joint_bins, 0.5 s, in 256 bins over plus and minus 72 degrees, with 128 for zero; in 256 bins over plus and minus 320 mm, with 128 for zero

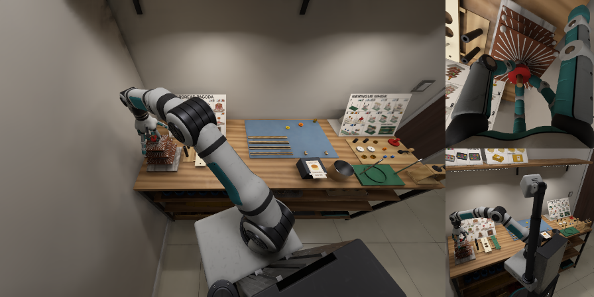R joints -28 45 64 -1 68 -12, 663 324 1081, 4 1 -100, 76 65 3, 34, tips 0 -25 146, 100 -33 140, 15 20 146, -15 20 146, -94 -30 144. Torso joints 746. Base. Camera 14 163 1685, 58 -22 -78, -35 -94 0

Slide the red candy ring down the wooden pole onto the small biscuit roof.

128 129 129 128 125 128 31 128 128 128 128 128 128 128 128 128 128 128 128 128 128 128 128 128 128 128
